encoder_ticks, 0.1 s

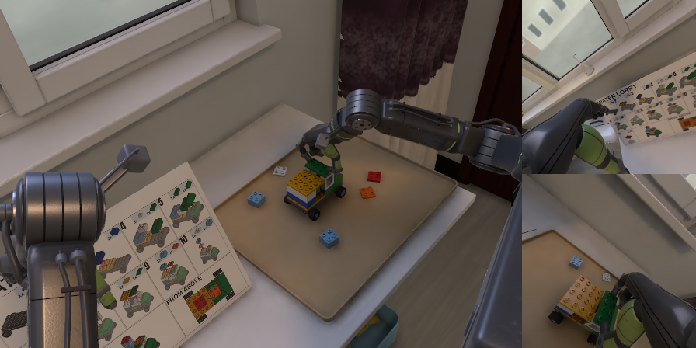R joints 27 50 -19 111 36 -86 40, 496 -336 98, -2 1 -100, 97 -22 -3, 31, tips 15 15 109, 16 76 108, 6 45 63, -11 43 56, -22 42 51. L joints 95 48 -59 97 70 -98 42, 533 249 365, 0 0 -100, -100 0 0, 96, tips 15 12 123, 21 -106 124, 4 -106 125, -13 -107 122, -28 -104 102. Torso joints 371. Base. Camera 116 385 835, 45 -59 -67, -84 -53 -9
2351,2612,1831,3315,2456,1065,2502,31,15,15,109,16,76,108,6,45,63,-11,43,56,-22,42,51,3127,2596,1372,3151,2843,937,2524,96,15,12,123,21,-106,124,4,-106,125,-13,-107,122,-28,-104,102,371,0,0,2048

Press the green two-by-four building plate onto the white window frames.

2354,2614,1832,3317,2458,1062,2502,36,15,11,114,16,81,111,6,45,63,-10,43,56,-21,41,52,3128,2597,1373,3152,2844,937,2524,96,15,12,123,21,-106,124,4,-106,125,-13,-107,122,-28,-104,102,371,0,0,2048
